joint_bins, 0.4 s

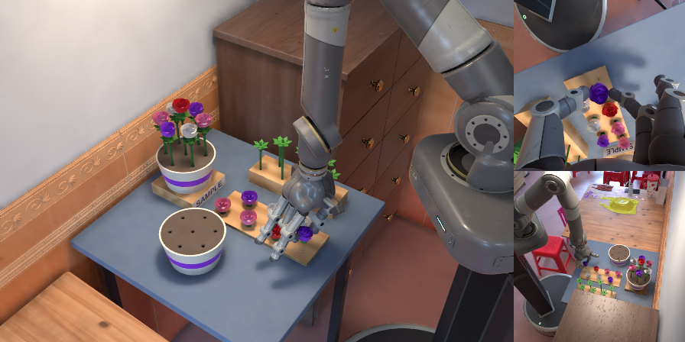R joints 44 43 9 140 42 -6 -100, 329 -176 863, 4 2 -100, 92 39 5, 31, tips 0 -28 175, 30 101 174, 0 26 177, -30 102 174. Torso joints 891. Base. Camera 574 713 1827, -11 -75 -65, -99 15 0

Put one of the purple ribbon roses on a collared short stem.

99 91 63 122 112 197 89 50 128 126 130 128 136 123 128 131 129 128 134 123 128 128 128 128
